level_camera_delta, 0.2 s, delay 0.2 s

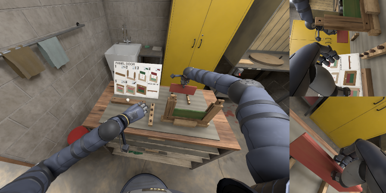R 328 533 640, 23 97 -3, 15 0 99, 6, tips 14 35 124, 23 57 125, 3 56 126, -13 71 122, -27 73 109. L -43 462 324, -9 68 72, -93 21 -31, 68, tips 15 -5 124, 21 -88 125, 4 -89 125, -12 -89 122, -27 -89 109. Base. Head -5 46. Camera 676, 0 72 69, 100 0 0

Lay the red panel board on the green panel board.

R495413469500499500494t500512497i497492498m501493497r500500500l500500500 L500500500500500500499t500501500i500500500m500500500r500500500l500498500 B500500500 E500500
